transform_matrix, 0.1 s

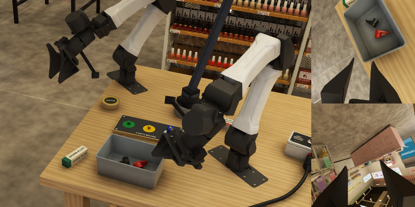R 360 -298 94, 87 10 -48, 2 97 24, 75. L 330 246 120, 45 -32 -83, -87 6 -49, 40. Camera 941 927 828, -55 -65 -52, -79 60 9
right matrix: -0.492 0.018 0.870 0.360 0.216 0.971 0.102 -0.298 -0.843 0.238 -0.482 0.094; gripper: 0.075
left matrix: -0.206 -0.870 0.447 0.330 -0.945 0.059 -0.321 0.246 0.253 -0.489 -0.835 0.120; gripper: 0.040

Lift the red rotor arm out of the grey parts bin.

left matrix: -0.464 -0.812 0.354 0.335 -0.884 0.397 -0.248 0.221 0.061 -0.427 -0.902 0.118
